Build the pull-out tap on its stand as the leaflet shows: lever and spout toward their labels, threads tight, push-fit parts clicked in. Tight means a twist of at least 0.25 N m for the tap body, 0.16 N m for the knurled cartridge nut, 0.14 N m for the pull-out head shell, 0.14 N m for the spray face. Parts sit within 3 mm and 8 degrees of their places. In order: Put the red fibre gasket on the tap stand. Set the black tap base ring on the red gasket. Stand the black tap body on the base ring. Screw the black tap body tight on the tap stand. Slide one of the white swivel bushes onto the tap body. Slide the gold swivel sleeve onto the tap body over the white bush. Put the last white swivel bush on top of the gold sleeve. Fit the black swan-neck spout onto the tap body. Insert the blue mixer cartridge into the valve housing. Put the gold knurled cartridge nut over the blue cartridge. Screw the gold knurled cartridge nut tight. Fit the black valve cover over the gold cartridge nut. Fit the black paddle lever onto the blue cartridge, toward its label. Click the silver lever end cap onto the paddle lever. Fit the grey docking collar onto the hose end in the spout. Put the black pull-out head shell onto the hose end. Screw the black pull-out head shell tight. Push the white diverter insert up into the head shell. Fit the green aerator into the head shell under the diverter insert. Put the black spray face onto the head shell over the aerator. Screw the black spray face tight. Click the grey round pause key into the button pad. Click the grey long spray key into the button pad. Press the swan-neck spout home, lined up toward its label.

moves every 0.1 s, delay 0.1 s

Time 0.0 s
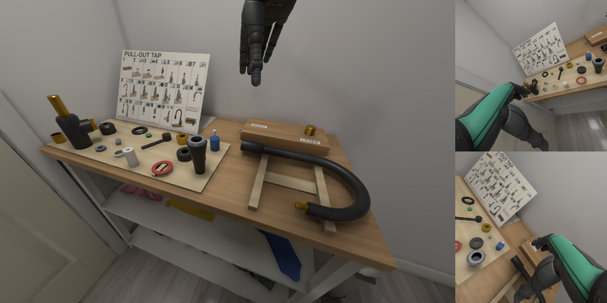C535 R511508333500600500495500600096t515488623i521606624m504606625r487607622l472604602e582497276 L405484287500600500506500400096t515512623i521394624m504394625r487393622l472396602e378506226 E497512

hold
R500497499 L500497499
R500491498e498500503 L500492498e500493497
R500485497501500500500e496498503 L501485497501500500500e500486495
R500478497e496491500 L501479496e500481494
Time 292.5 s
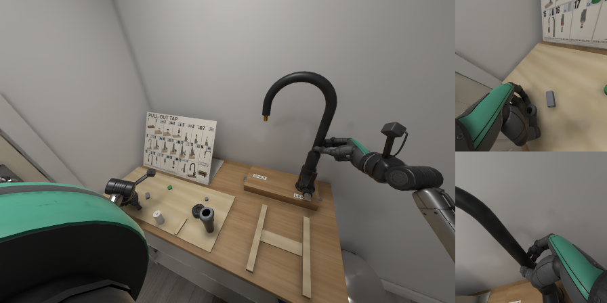C536 R574574356432541561566499575019t523531623i523566625m506564625r490543556l478542551e589586229 L396632349502600500580499439013t517473606i518434608m507455563r490458556l478459551e416597248 E532531

L500487500
L500489500e495497502
hold
hold
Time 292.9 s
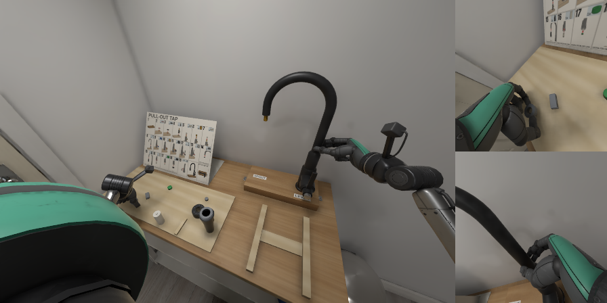C536 R574574356432541561566499575019t523531623i523566625m506564625r490543556l478542551e589586229 L396628349502600500579499439014t517473606i518434608m507455563r490458556l478459551e415596249 E532531

hold
L506492505500503504500t500495498i501508497
L514484510499507509500t500493498i501510496
L524480515499512515500
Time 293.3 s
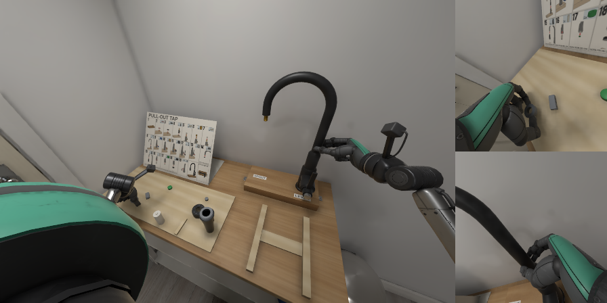C536 R574574356432541561566499575019t523531623i523566625m506564625r490543556l478542551e589586229 L398625350496600500577503436013t517473606i517434608m507455563r490458556l478459551e414596251 E532531

L531480519498516520500t501491497i502511495
L539480523498520525500
L545478525498522529500e482486533
L550477524498524532500
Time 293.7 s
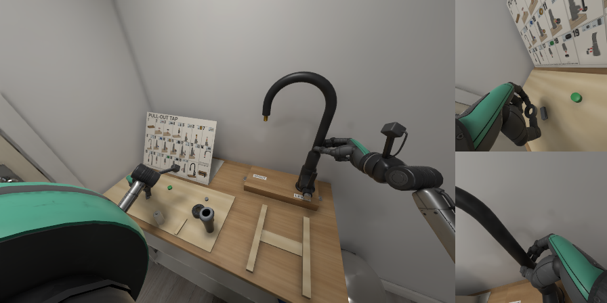C536 R574574356432541561566499575019t523531623i523566625m506564625r490543556l478542551e589586229 L410617358467594502556521420013t518473607i517434608m507455563r490458556l478459551e410593257 E532531

L553476523499525533500
L555475522500524534500
L555474520501522534500
L554473518502519535500
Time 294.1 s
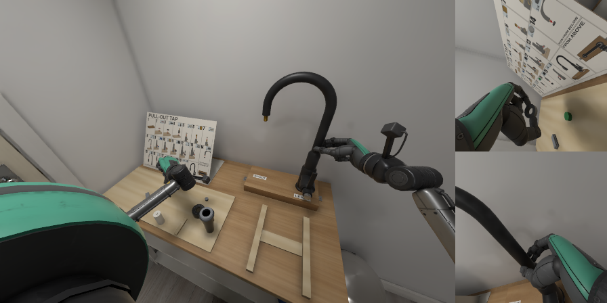C536 R574574356432541561566499575019t523531623i523566625m506564625r490543556l478542551e589586229 L431605368429568519511537408013t518473607i517434608m507455563r490458556l478459551e405587275 E532531

L553472516503517535500
L551469516504514535500
L549468516504512536500
L548467516504510536500
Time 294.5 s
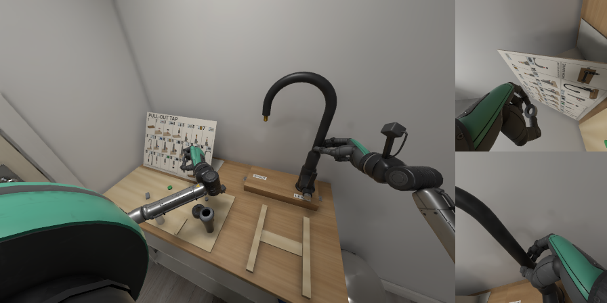C536 R574574356432541561566499575019t523531623i523566625m506564625r490543556l478542551e589586229 L452591376411525539471537411013t518473607i517434608m507455563r490458556l478459551e412585292 E532531

L547466516505507537500
L547465515506506538500
L547466514507505538500
L548467511508503538500t499491496
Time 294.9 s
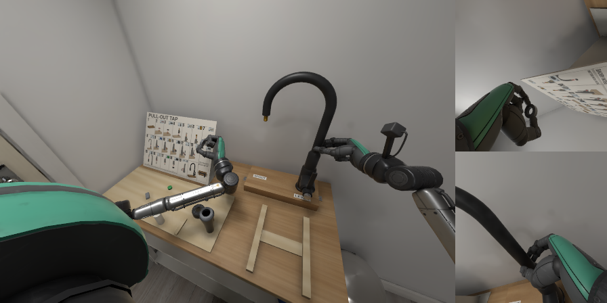C536 R574574356432541561566499575019t523531623i523566625m506564625r490543556l478542551e589586229 L474572383418467547445518418013t518473607i517434608m507455563r490458556l478459551e424584304 E532531

L549469509509503538500
L552473505511503538500
L553478501514502537500
L555485496517502534500e519492514
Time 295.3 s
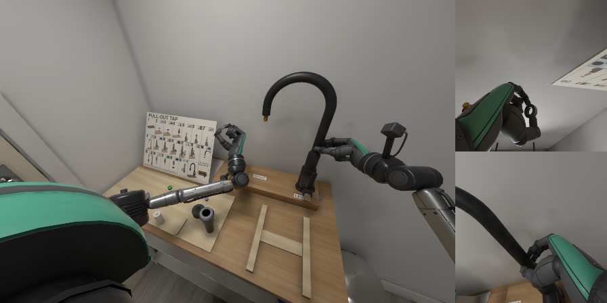C536 R574574356432541561566499575019t523531623i523566625m506564625r490543556l478542551e589586229 L493560385445427541439501421013t517473607i517434608m507455563r490458556l478459551e430582308 E532531

L554491492518502530500e520493513
L550496489518502525500
L545500488517501521500
L538500489515500516500
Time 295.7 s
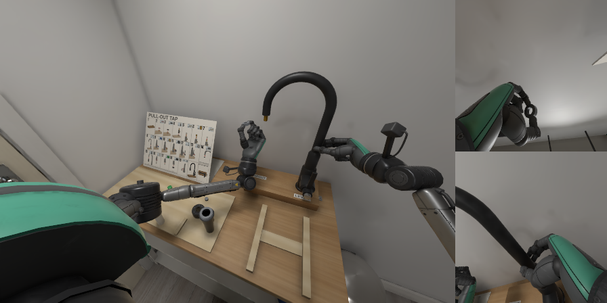C536 R574574356432541561566499575019t523531623i523566625m506564624r490543556l478542551e589586229 L516556380480404520439496421013t517473607i517434608m507455563r490458556l478459551e439579313 E532531

L531499491513500512500
L523497493510500509500
L516495494507500506500
L508495497504500503500
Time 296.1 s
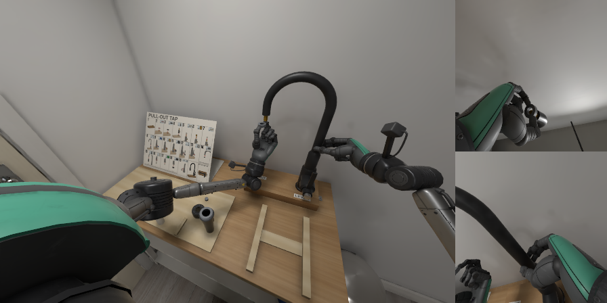C536 R574574356432541561566499575019t523531623i523566625m506564624r490543556l478542551e589586229 L529555375497400501440501420013t517473607i517434608m507455563r490458556l478459551e447578316 E532531

hold
hold
hold
L500498501499500501500
L500497501
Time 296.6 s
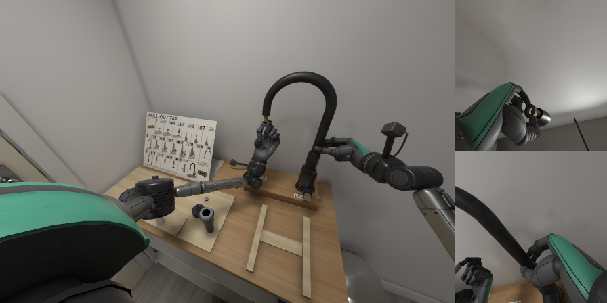C536 R574574356432541561566499575019t523531623i523566625m506564624r490543556l478542551e589586229 L530554375499400500439501420013t517473607i517434608m507455563r490458556l478459551e447578316 E532531

L500497501499500500500
L500497501499500500500
L500496501
L499496501
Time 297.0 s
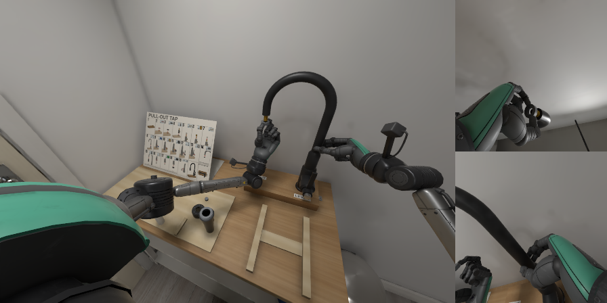C536 R574574356432541561566499575019t523531623i523566625m506564624r490543556l478542551e589586229 L530553375499400501439499420013t517473607i517434608m507455563r490458556l478459551e447578316 E532531

L499495501
L499495500
L500495500
L500496500
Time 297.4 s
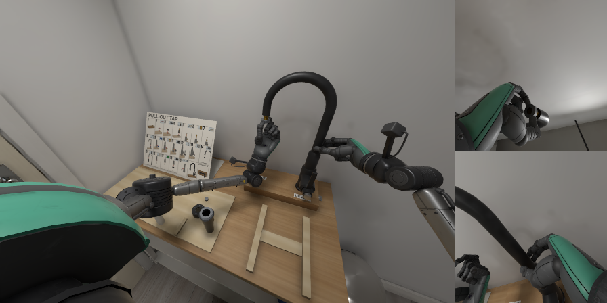C536 R574574356432541561566499575019t523531623i523566625m506564624r490543556l478542551e589586229 L530551375499400501439499420013t517473606i517434608m507455563r490458556l478459551e446577317 E532531

hold
hold
hold
R499503501t504539479i497478491m499481491 L499497500t500485494i503517491m500500501l500500501
R499507501t504540478i497477491m499480491 L499493500t501477489i505524485r499500501
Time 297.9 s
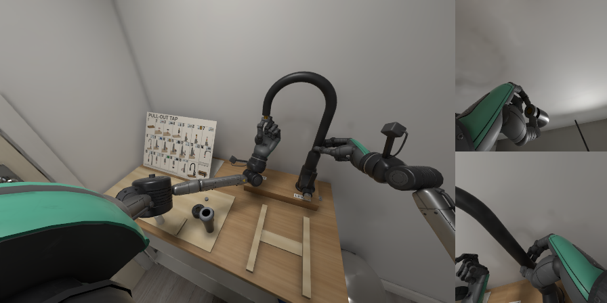C536 R574574356432541561566499575019t523531623i523566625m506564624r490543556l478542551e589586229 L530550375499400501439499420013t517473606i517434608m507455563r490458556l478459551e446577317 E532531

R499510501t504541477 L500492501t502475488i506525484r499500500
R499513501 L500493501t502475487i506525483
R499516502 L500495501t502476488i505524484m500500499r500499499l500500499
R499519502 Lt501480491i504521488l500499499
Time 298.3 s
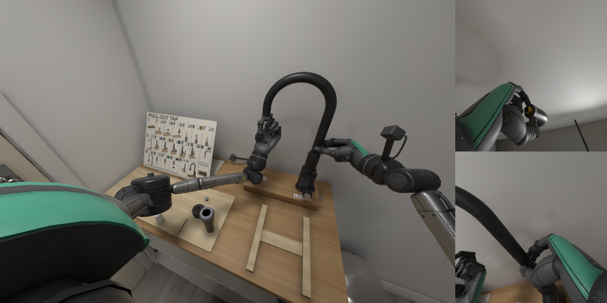C536 R574575356432539562566497575019t525531623i523566625m507564624r490543556l478542551e589586229 L530547376499400501439499420013t517473607i517434608m507455564r490458556l478459552e446577317 E532531

R499519502t497540479m498480490 L500497501t501478490i505523486
L500494501t502476488i504525484
L500491501t502475487i504525483
L500489501t503475487
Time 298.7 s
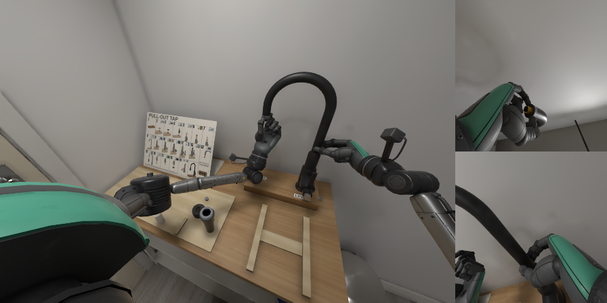C536 R574575356432538562566497575019t526531623i523565625m509564624r490543556l478542551e589587228 L530547376500400502439499421013t516473606i518434608m507455563r490457556l478458551e445576317 E532531

L500487501
L500485501t504474487i505525485
L500485501
L499484501
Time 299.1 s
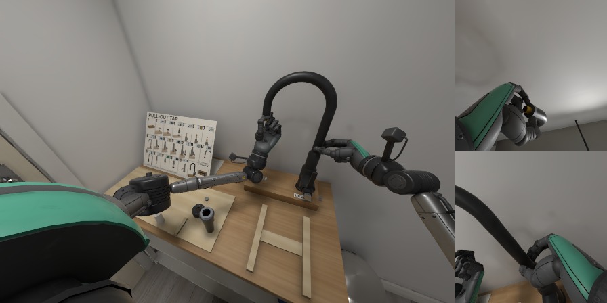C536 R574575356432538562566497575019t526531623i523565625m509564624r490543556l478542551e589586228 L530546375500400502439498420014t517473605i518433606m507455563r490457556l478458551e445576317 E532531

hold
hold
Lt503475490i505524488
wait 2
R499513502 L499493501
R499510502 L499498501
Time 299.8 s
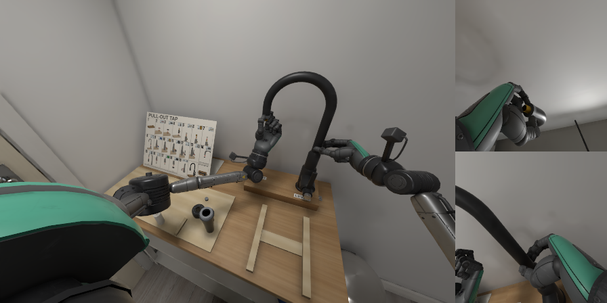C536 R574575356432538562566497575019t526531623i523565625m509564624r490543556l478542551e589586228 L530545375499400502439499421013t517472605i518434606m507454561r490457556l478458551e445576317 E532531

R499506502 L499501501
R499503502 L499503501
R499500502 L499503501
R499498502
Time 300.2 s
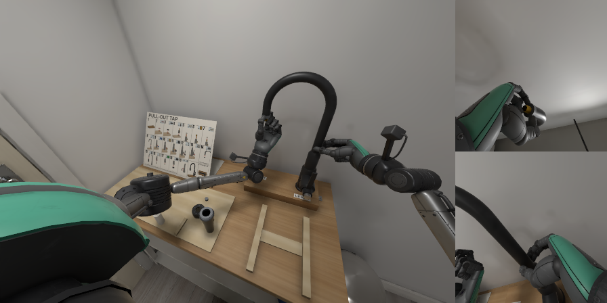C536 R574575356432540561566498575019t524531623i522565625m508564624r490543556l478542551e589586229 L530546375498400501439500420012t517471606i517434607m507455562r490457556l478458551e445576317 E532531

R499498501 Lt503476487i505525486
R499498501
L499502501
hold
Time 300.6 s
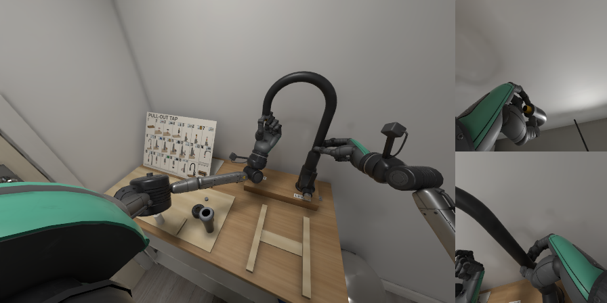C536 R574574356432541561566499575019t523531623i522565625m508564624r490543556l478542551e589586229 L530546375499400501439500421012t517472606i518434607m507455562r490457556l478458551e445576317 E532531

Lt502481491i503519490
L499502501t501493497i501507497
Lt500501500i498500500
Rt500540478 Lt500502500i496498500
Lt500502500i499498500
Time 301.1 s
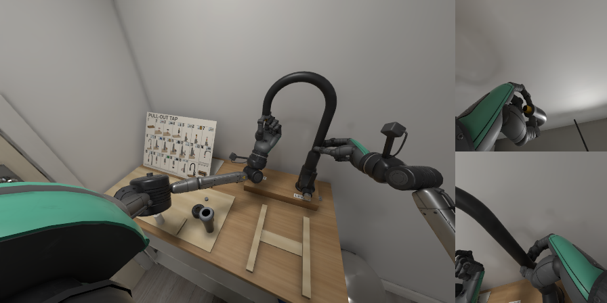C536 R574574356432541561566499575019t523531623i522565625m508564624r490543556l478542551e589586229 L530546375498400501439500421013t517472606i520434608m507455562r490457556l478458551e445576317 E532531

L500502501t500503500i499498500
Lt499506502i498494500m500501502r500501501l500501501
Lt500508500i498493500m500501506r500500503l501502505
Lt500505500r500501505l501501503
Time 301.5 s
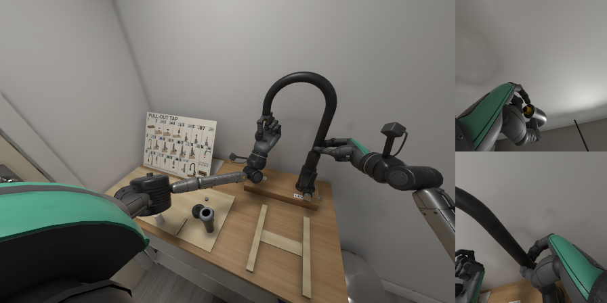C536 R574574356432541561566499575019t523531623i522565625m508564624r490543556l478542551e589586229 L530546376499400501439500420023t516479607i517427608m507456565r490457557l478459553e445576317 E532531

Lt500501499i499498500m500499505r500503505l501502505
Lm500499505r500502505l500500503
L499500500m499499506r500501505l500500502
Rt501540478m497479490 L499501500m499500505r500500502l500500502
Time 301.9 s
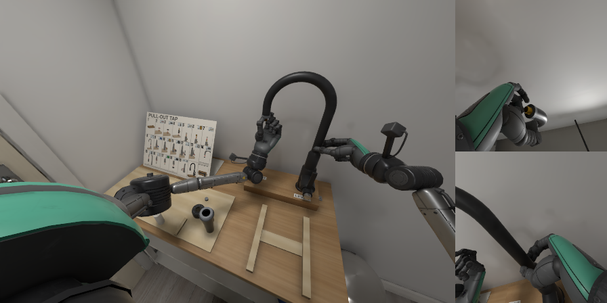C536 R574574356432541561566499575019t523531623i522565625m508564624r490543556l478542551e589586229 L530547375499400502439499420025t516481607i516425608m506455571r490460564l478460557e445576317 E532531

L499504500m499500505r500500502
L499509500m500501505
L500514500m500501505
L500516500m501501500l501500501
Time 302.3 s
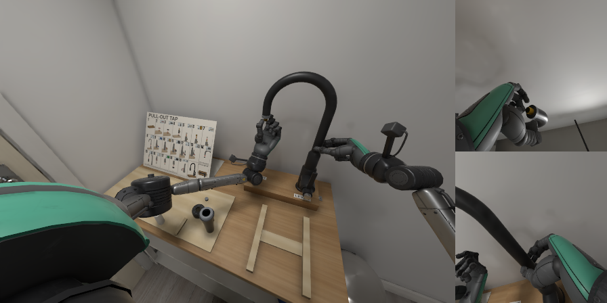C536 R574574356432541561566499575019t522531623i521565625m505564624r490543556l478542551e589586229 L530550375499400501439500420025t516481606i516425608m506456577r490460566l478460559e446577316 E532531

L500516501m500500497
L499514500m500500497l501501501
L500509500
hold
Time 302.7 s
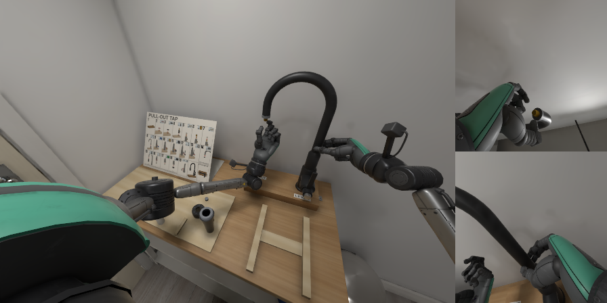C536 R574574356432540561566499575019t522531623i521565625m505564624r490543556l478542551e589586229 L530556375499400501439499420025t516481606i516425608m506456575r490460566l479461560e448579315 E532531

Rt503540478
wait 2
Lt501502504i500497506m500500504
Lt501509513i501487515m499496522
Lt501520517i503477516m499473543
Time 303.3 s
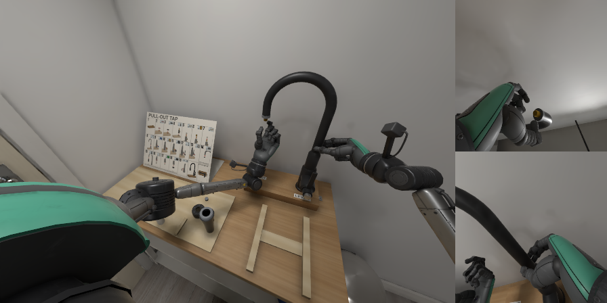C536 R574574356432540561566499575019t522531623i521565625m505564624r490543556l478542551e589586229 L530556375499400501439499420031t517484612i516419616m505457583r490460566l479461560e448579315 E532531

Lt500527511i506477508m500448543
Lt501520503i504488501m501446524
Lt498511499i504493499m501467505
Lm501484500
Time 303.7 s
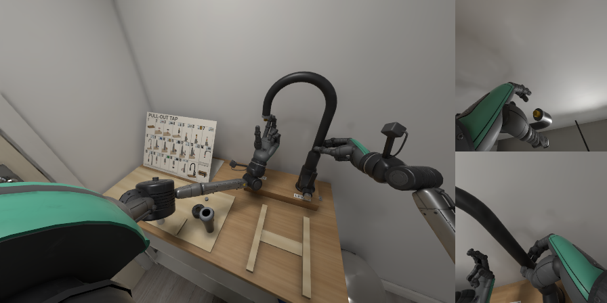C536 R574574356432540561566499575019t522531623i521565625m505564624r490543556l478542551e589586229 L530556375499400501439499420094t518509624i521397625m506403626r490460566l479461560e448579315 E532531

Li502498500
Rt504540478m500480490 Lm500497500
L501499498499500500500t500498501i500503501m500503500
L505496491492498500500t500492501i500508501m500509500
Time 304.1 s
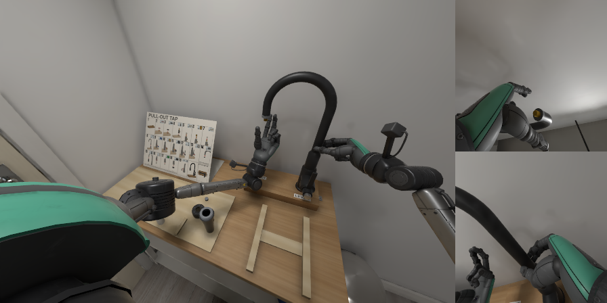C536 R574574356432541561566499575019t523531623i521565625m507564624r490543556l478542551e589586229 L530556375499400502439499420096t515512623i524395624m506394625r490460566l479461560e448579315 E532531

L510492481485496499500t500488501i500512501m500512500e492506494
L515485472479493498500t500487501m500511500
L517480467475491495500i500505498m500511499
L516479463472489490500i500506499m500505500
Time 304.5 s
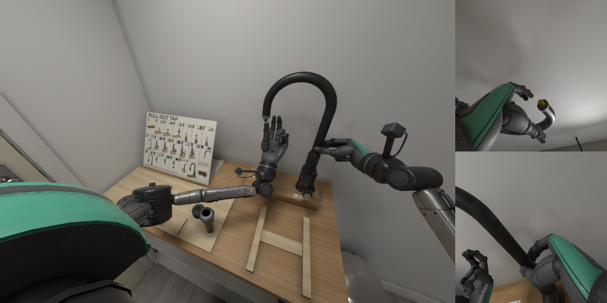C536 R574574356432541561566499575019t524531623i522565625m507564624r490543556l478542551e589586229 L535552368496403525445481418075t515498627i523408626m506408625r490460566l479461560e446582313 E532531

L513480462470487485500t500497498i500503499m500504500
L507485464469486479500t500499499i500504500
L501490467470485474500t500497500e562513469
L493496473472486469500t500492500i500506500m500505499r500500499l500500499e558505470
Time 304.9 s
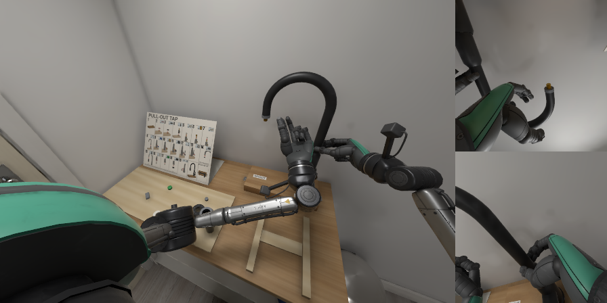C536 R574574356432541561566499575019t524531623i522565625m507564624r490543556l478542551e589586229 L538546354467427560452459423066t515495624i523413625m506413625r490460566l479461560e462592302 E532531

L487501479474486466500t500498500i501500500m500501500r501500500l500499500e549500472
L480506485475487465500m500499500r500500501l500499500e534495484
L475510491477489464500r500500501l500500501e518491500
L469514498478491462500i500499500e503495505
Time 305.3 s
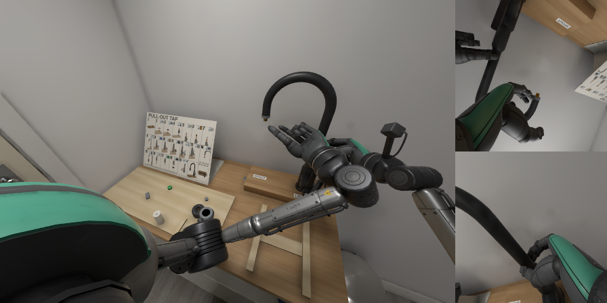C536 R574574356432541561566499575019t524531623i522565625m507564624r490543556l478542551e589586229 L531549346432477569444455430062t515492624i524414625m506414625r490460566l479460560e482592292 E532531

L463518504479492461500r500500499e494503501
L457524509480493462500e487513490
L452528512481494463500l500500499e483519480
L449533510484492467500e479521473
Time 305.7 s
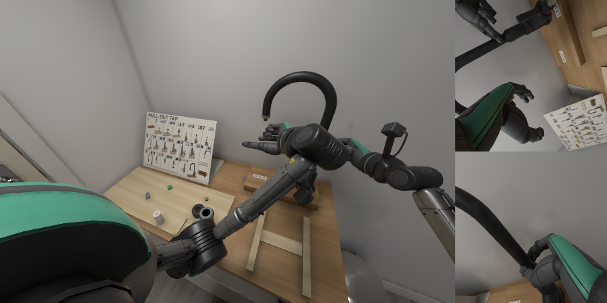C536 R574574356432541561566499575019t524531623i522565625m507564624r490543556l478542551e589586229 L512562348431544558429473436063t515492624i524414625m506414625r490460566l479461560e478595289 E532531

L449536504488489473500e469520477
Rt503541478 L452538493493482481500e465519476
L456537482498474488500
L463535471502467495500e480514460
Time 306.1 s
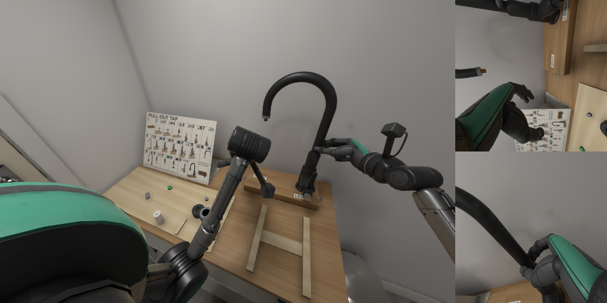C536 R574574356432541561566499575019t524531623i522565625m507564624r490543556l478542551e589586229 L493579345438570535440486421063t515492624i524414625m506414625r490460566l478461559e466604277 E532531

L470532464505463501500e486510461
L477528463507464504500e490506468
L483524466508467504500e497504469
L487522471507472504500e504502468
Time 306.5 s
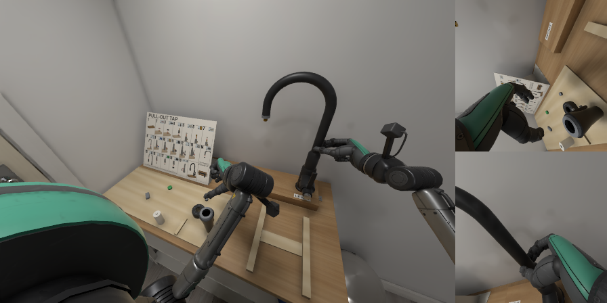C536 R574574356432541561566499575019t524531623i522565625m507564624r490543556l478542551e589586229 L482590331427568510480492402063t515492624i524414625m506414625r490460566l478461559e461607266 E532531

L491521476506477503500e506500470
L494520483504484502500e502499479
L497517490502491502500
L498510496501496501500
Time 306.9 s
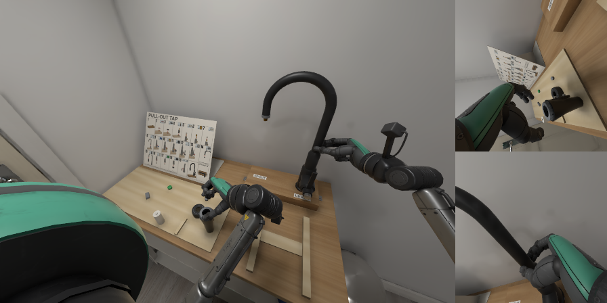C536 R574574356432541561566499575019t524531623i522565625m507564624r490543556l478542551e589586229 L479598321425566493509500400063t515492624i524414625m506414625r490460566l478461559e461607254 E532531

hold
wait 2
Rt504541478
L500501500
L501506500
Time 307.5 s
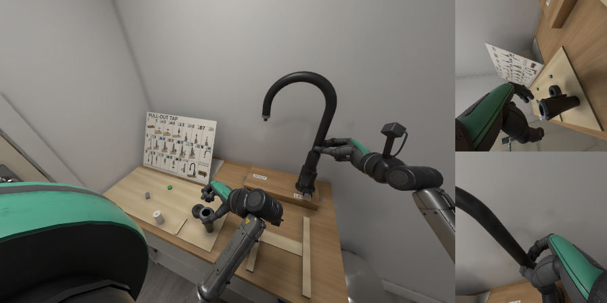C536 R574574356432541561566499575019t524531623i522565625m507564624r490543556l478542551e589586229 L478600321425565491512500401063t515492624i524414625m506414625r490460566l478461559e461607252 E532531

L502511500e496500500
L502514501e493501501
L501516501e492501501
L500515500e492500501
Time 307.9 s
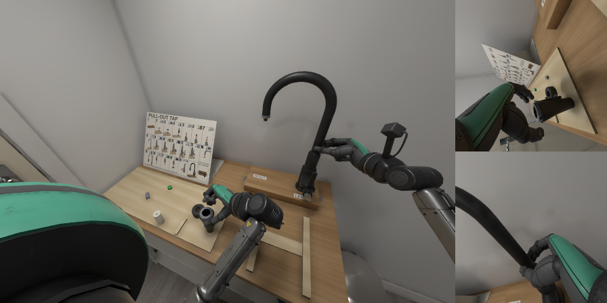C536 R574574356432541561566499575019t524531623i522565625m508564624r490543556l478542551e589586229 L479605321425565491512500401063t515492624i524414625m506414625r490460566l478461559e459607252 E532531

L499512500e493500501
L499507500499500500500
hold
L500499500500500500500
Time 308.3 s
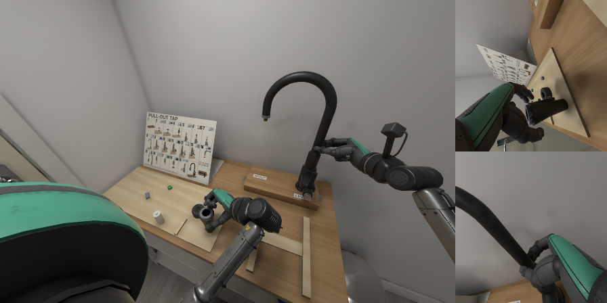C536 R574574356432541561566499575019t524531623i522565625m508564624r490543556l478542551e589586229 L479609321425565491512500401063t515492624i524414625m506414625r490460566l478461559e456607252 E532531

L500499500
Lt500497500i500503500m500503500
Lt500495500i500505500m500505500
Lt500495500i500505500
Lt500495500i500505500m500505500
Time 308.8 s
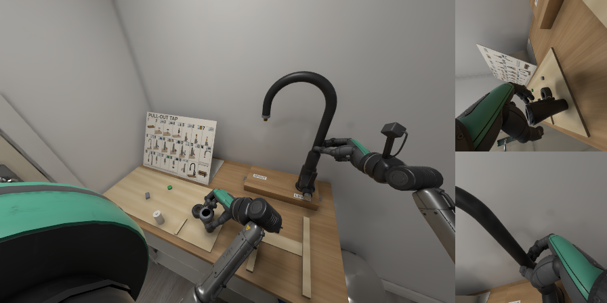C536 R574574356432541561566499575019t524531623i522565625m508564624r490543556l478542551e589586229 L479609321425565491512500401055t515488624i524418625m506418625r490460566l478461559e456607252 E532531

Lt500496500i500505500m500505500
Lt500496500i500505500m500505500
Lt500496500i500505500m500505500
Lt500496500i500505500m500505500
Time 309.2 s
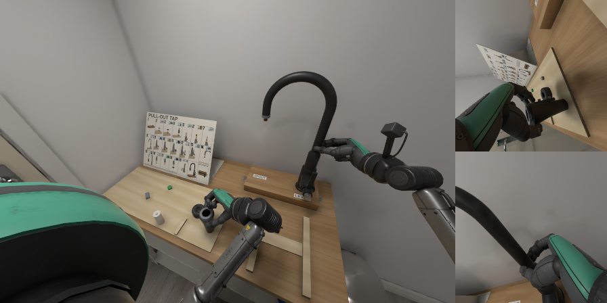C536 R574574356432541561566499575019t524531623i522565625m508564624r490543556l478542551e589586229 L479609321425565491512500401046t515484624i524424625m506423625r490460566l478461559e456607252 E532531

Li499502500m500502500
Lt501484497i499506499m500506498r500499498l501500498
Lt502474494i499511498m500510497r500500497
Lt502472493i499513497m500512496r500500497l501500497
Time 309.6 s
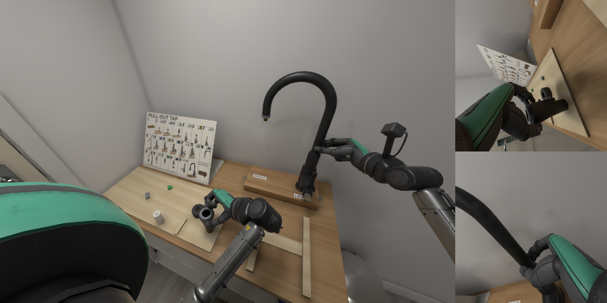C536 R574574356432541561566499575019t524531623i522565625m508564624r490543556l478542551e589586229 L479609321425565491512500401043t516482624i524425625m506424625r490459564l479461558e456607252 E532531

Lt501471493i498516497m500515496r500500497
Lr500500497l501500498
Lr500500497l500500498
Lt502471492r500500497l500500498
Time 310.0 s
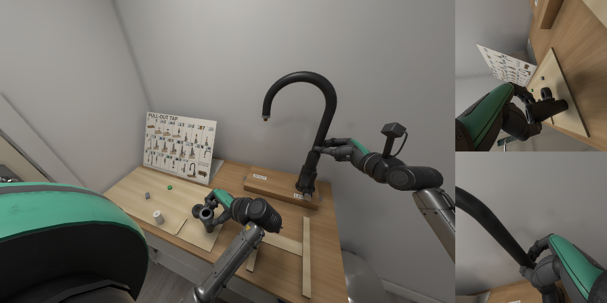C536 R574574356432541561566499575019t524531623i522565625m508564624r490543556l478542551e589586229 L479609321425565491512500401041t516481624i524426625m506425625r491460560l479461555e456607252 E532531

Rt505541477
Lr500499498l500499498
hold
L499498500
L499497500t501471492m499515495r499499499l500499499
L500494501
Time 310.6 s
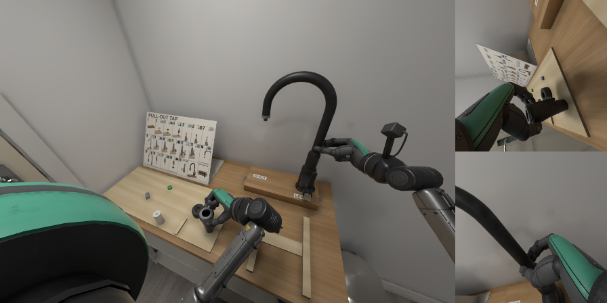C536 R574574356432541561566499575019t525531623i522565625m508564624r490543556l478542551e589586229 L479609321425565491512500401041t516481624i524426626m506425625r491459558l479460552e456607252 E532531

L500491501
L500484503501503502500r500499499l500499499e504500503
L501479505502507505500
L503482511505512510500
